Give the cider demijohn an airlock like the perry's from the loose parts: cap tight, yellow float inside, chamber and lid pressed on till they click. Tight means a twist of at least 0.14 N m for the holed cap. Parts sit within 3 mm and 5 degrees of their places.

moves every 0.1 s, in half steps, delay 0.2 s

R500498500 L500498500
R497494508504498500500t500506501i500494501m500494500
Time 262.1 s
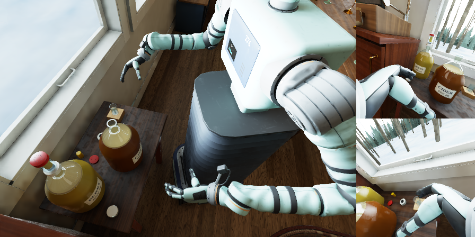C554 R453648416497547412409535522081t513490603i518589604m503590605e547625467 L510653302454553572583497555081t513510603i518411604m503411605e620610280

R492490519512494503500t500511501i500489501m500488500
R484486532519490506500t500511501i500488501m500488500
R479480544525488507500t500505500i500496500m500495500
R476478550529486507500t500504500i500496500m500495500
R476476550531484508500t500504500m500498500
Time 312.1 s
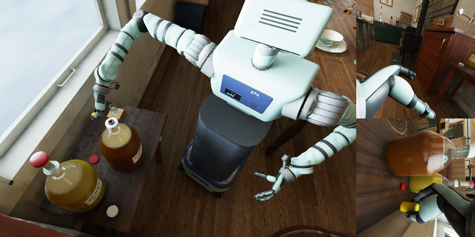C554 R415673384443580482531500405016t513525604i518554606m503553604e471605467 L596696310417552519520496598081t513510603i518411604m503411605e692639359

R541508577500490500500
R535510562500490500500
R527508545500492500500e545522527
R517504528e526510515
R507500513500498500500e509502505
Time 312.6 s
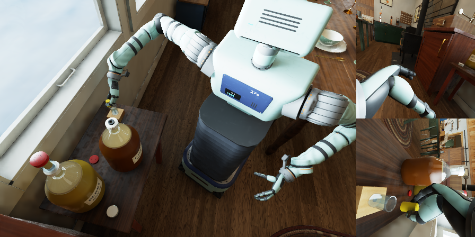C554 R426674403445580476539500408016t513525604i518554606m503553604e489616481 L596696310417552519520496598081t513510603i518411604m503411605e692639359

hold
hold
hold
hold
R502504500501500494500
R500512500499500488500
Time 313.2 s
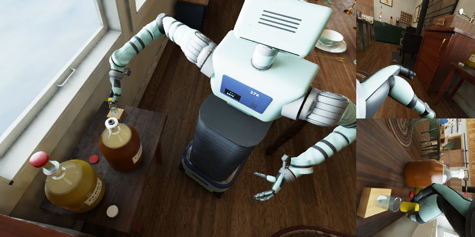C554 R426675404445580476540500408016t513525604i518554606m503553604e490616482 L596696310417552519520496598081t513510603i518411604m503411605e692639359

R500518500499500490500
R502522502
R502520502500500498500
R502514502
R502506500
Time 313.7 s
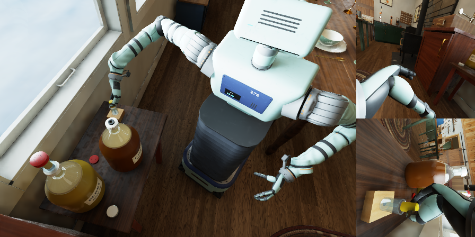C554 R426680404451584476540497408016t513525604i518554606m503553604e488620480 L596696310417553519520496598081t513510603i518411604m503411605e692639359

hold
hold
hold
Rt500507498m500499500
hold
hold
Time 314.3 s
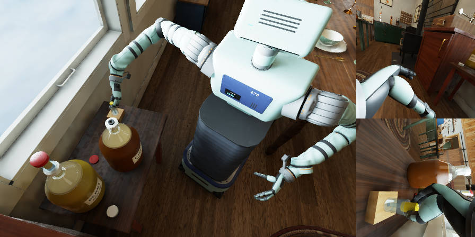C554 R426682404451584476540497408016t513525604i518554606m503553604e488621480 L596696310417552519520496598081t513510603i518411604m503411605e692639359

Rt500503499i500497499m500499500
Rt501500500i500499500
Rt501499500i500501500m500501500
Rt501498500i500502500m500502500
Rt500498500i500503500m500503500
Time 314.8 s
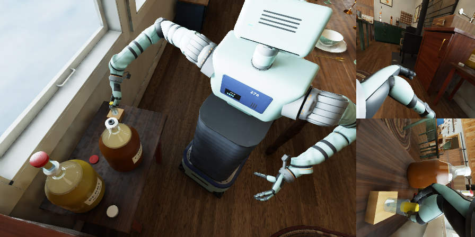C554 R426682404451584476540497408018t513523604i518555606m503553605e488621480 L596696310417552519520496598081t513510603i518411604m503411605e692639359

Rt500497500i500503500m500503500
Rt500492500i500509500m500509500
Rt500486500i500513499m500514500
Ri500512499m500513500
Ri500508500
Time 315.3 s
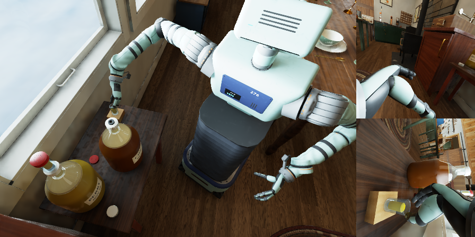C554 R426682404451584476540497408034t513516604i518564606m503563605e488621480 L596696310417552519520496598081t513510603i518411604m503411605e692639359

Rt500496500i500503500
hold
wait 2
R504502500
R506516501504500502500
R504524500
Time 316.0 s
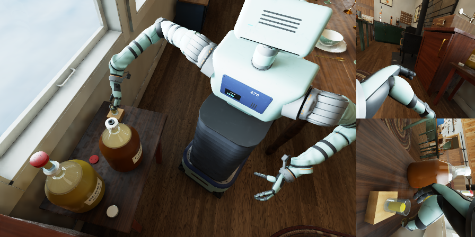C554 R426682404451584476540497408051t513507604i518571605m503571605e488621480 L596696310417552519520496598081t513510603i518411604m503411605e692639359

R504524500
R504522500502500500500
R502518500
R502512500
hold
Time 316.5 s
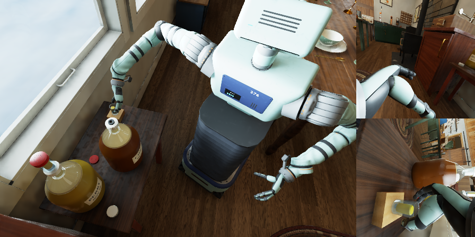C554 R427689404450584478540500409051t513507604i518571605m503571605e488625479 L596696310417553519520496598081t513510603i518411604m503411605e692639359

hold
R502496502
hold
hold
R502496500
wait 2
Rt500507500i500494500m501495500
Rt500513500i500488500m501489500
Rt500513500i500488500m500488500
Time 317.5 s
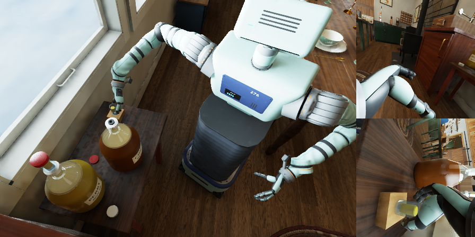C554 R427691404450584478540500408051t513507604i518571605m503571605e488625478 L596696310417552519520496598081t513510603i518411604m503411605e692639359

Rt500511500i500489500m500488500
Rt500501500i500499500m500501500
Rt501508498i499496499m500500499
Rt501516496i499493498m500498498
Rt501518495i499490497m500495498
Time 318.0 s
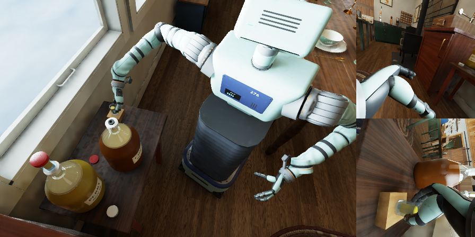C554 R427691404450584478540500408032t513516605i518560606m503561606e488625478 L596696310417552519520496598081t513510603i518411604m503411605e692639359

R502490500t501518495i500487497m500492498
R502478500e498480504
R502468500t501517496
R502466500
R502466502
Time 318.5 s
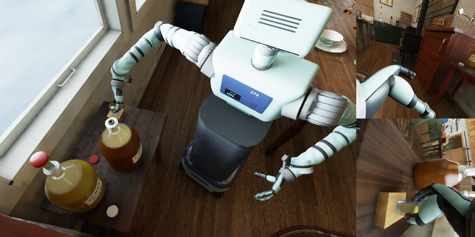C554 R427688404450584478540500408029t513519604i518560605m503561605e487622479 L596696310417552519520496598081t513510603i518411604m503411605e692639359

R502464500
R502460498
R500452498
R501444490e492464499
R499442476e485458494
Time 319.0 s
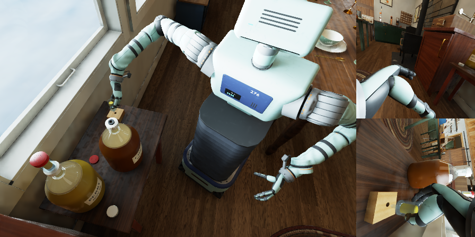C554 R427679404450584478540500408029t513518604i518560605m503561605e488616480 L596696310417552519520496598081t513510603i518411604m503411605e692639359

R498444464500498500500e477462487
R499448458e474466483
R499448456498496502500e472470479
R497448455e474472479
R497450455500498500500
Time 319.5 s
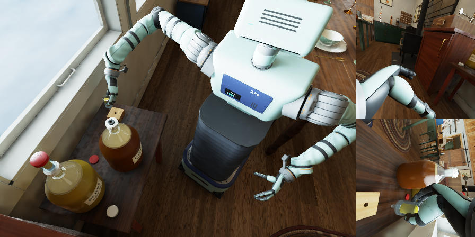C554 R426664395450584478541500409029t513518604i518560605m503561605e482605477 L596696310417552519520496598081t513510603i518411604m503411605e692639359

R497448455500496500500
R499448456
R499448456
R497450455500498500500
R497450455500496500500
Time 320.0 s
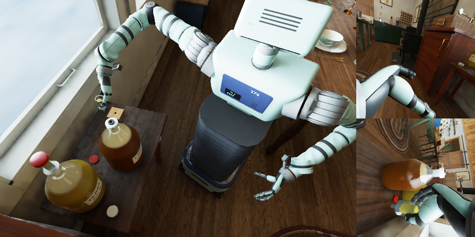C554 R425651383451584476544500410029t513518604i518560605m503561605e475598470 L596696310417552519520496598081t513510603i518411604m503411605e692639359

R501448456
R503448456498498502500
R507448459
R513448459
R519448460
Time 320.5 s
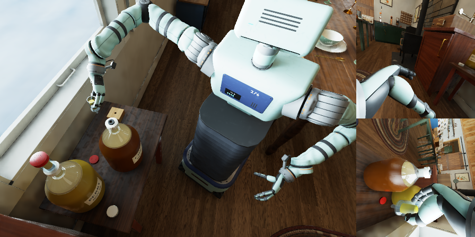C554 R425637370451584475546500411029t513518604i518559605m503561605e469592462 L596696310417552519520496598081t513510603i518411604m503411605e692639359

R523448460
R526448463
R532450465500502500500
R536452468
R538452468500502500500
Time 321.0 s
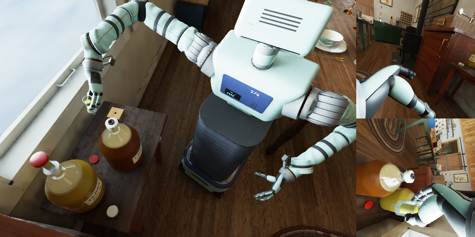C554 R430624359451584475546500411029t512518604i518559605m503561605e466588456 L596696310417552519520496598081t513510603i518411604m503411605e692639359

R540452468498502500500
R542456469498504500500
R544468471500504500500
R543484475500504500500
R540498482500504500500
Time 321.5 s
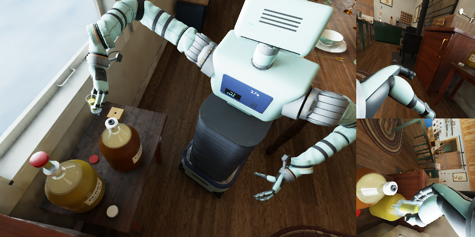C554 R441612350451584476543500410029t512518604i518559605m503561605e464583450 L596696310417552519520496598081t513510603i518411604m503411605e692639359

R534504486500504500500
R523502493
R510500497
R504498500
hold
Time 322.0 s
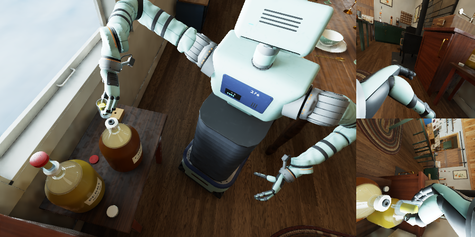C554 R449612345450584478540500408029t512518604i518559605m503561605e463582447 L596696310417552519520496598081t513510603i518411604m503411605e692639359

hold
hold
R502498502
R502504502498500496500
R502508504499500494500
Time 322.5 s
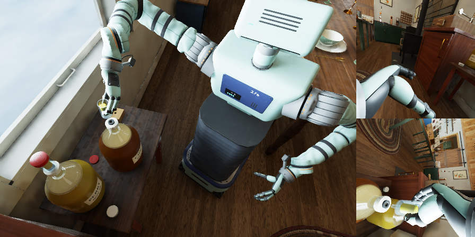C554 R449612345450584478540500408029t512518604i518559605m503561605e463582448 L596696310417552519520496598081t513510603i518411604m503411605e692639359

R502508504501500494500
R502506504
R502506502500500498500
R502508502
R502508500
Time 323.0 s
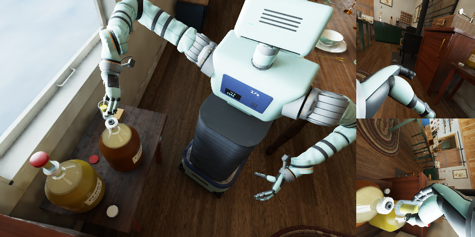C554 R449615346454586478540498408029t512518604i518559605m503561605e463582448 L596696310417552519520496598081t513510603i518411604m503411605e692639359

R502506500
R502506502
R502506502
R502506500
R502508500
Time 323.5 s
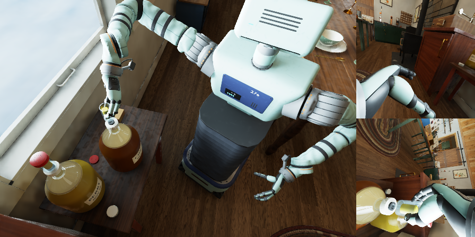C554 R449618346454586478540498408029t512518604i518559605m503561605e463583448 L596696310417552519520496598081t513510603i518411604m503411605e692639359

R502508502
R502506502
R502506502
R502504502
hold
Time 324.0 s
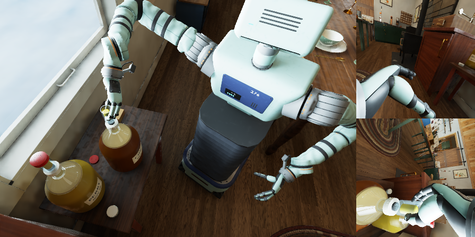C554 R449621346454586478540498408029t512518604i518559605m503561605e463583449 L596696310417552519520496598081t513510603i518411604m503411605e692639359

hold
Rt502521494i498487496m501493498
R502500500t503530489i499480494m501489497
R502504500t503532488i499479493m501489496
R502504500t504533487i499478492m501488496
R502504502
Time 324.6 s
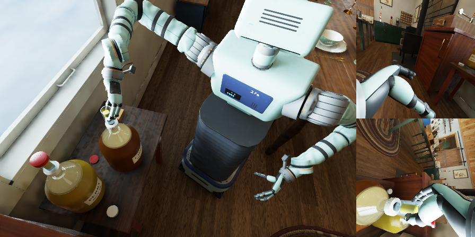C554 R449622346454586478540498408029t513519604i518559605m503560605e463583448 L596696310417552519520496598081t513510603i518411604m503411605e692639359

R502506502
R502506502t503531488i501479493
R500510502
R500512502t505533487
R498514502
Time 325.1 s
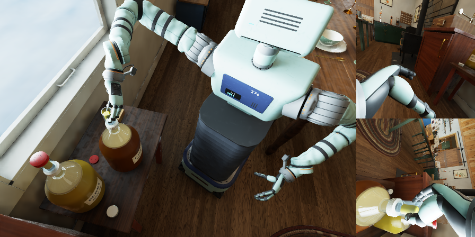C554 R450623346454586478540498408028t511519604i517559605m504561605e463583449 L596696310417552519520496598081t513510603i518411604m503411605e692639359

R496518502t506532488i499479493m500487496
R498498502500500500500
hold
hold
hold
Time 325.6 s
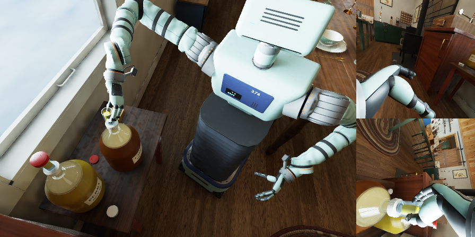C554 R450624346453586477540498408028t510519604i516559605m503561605e463583449 L596696310417552519520496598081t513510603i518411604m503411605e692639359

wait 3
Rt504531488m501488496
R500498502
hold
hold
R500498502502500500500t503524493i501485496m500491498
Rt501508498i500495499m500497499
Rt500499500i499500500m500501500
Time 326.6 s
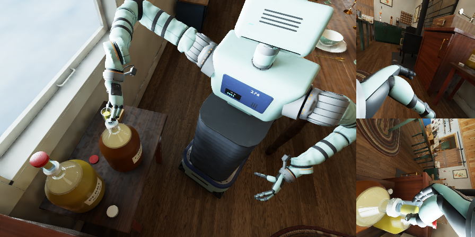C554 R450623346454586478540498408028t510519604i516559605m504561605e463583449 L596696310417552519520496598081t513510603i518411604m503411605e692639359

Rt500499500i499501500m500501500
Rt500498500i499502500m500502500
Rt500498500i500502500m500502500
Rt500494500i500505500m500505500
Rt501490500i501512500m500510500
Rt502492500m500508500
R502496500i501505500m500504500
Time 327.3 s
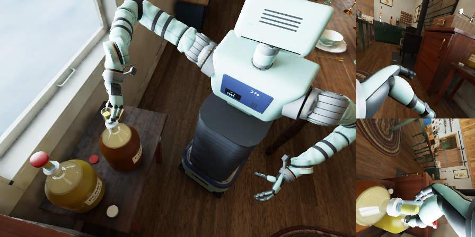C554 R449624346454586478540498408039t510514604i516564605m503566605e463583449 L596696310417552519520496598081t513510603i518411604m503411605e692639359

hold
hold
R502494500
R502476502
R502456500
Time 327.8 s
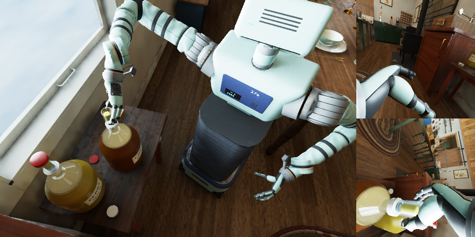C554 R449623346454586478540498408052t512507604i517572605m503572605e463583448 L596696310417552519520496598081t513510603i518411604m503411605e692639359

R503454494508504499500
R504466486518508500500
R504482480526512501500
R503494478530512499500
R503498478532512500500
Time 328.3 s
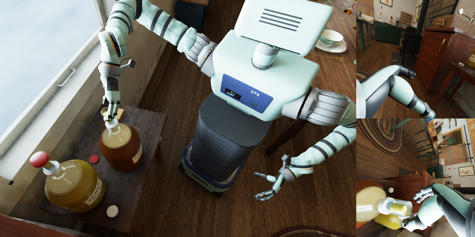C554 R450615344453588492535510407052t512507604i517572605m503572605e462577441 L596696310417552519520496598081t513510603i518411604m503411605e692639359

R505500478530512499500
R504500480526512501500
R502502484524510501500
R501504490518508500500
R503506494510506501500
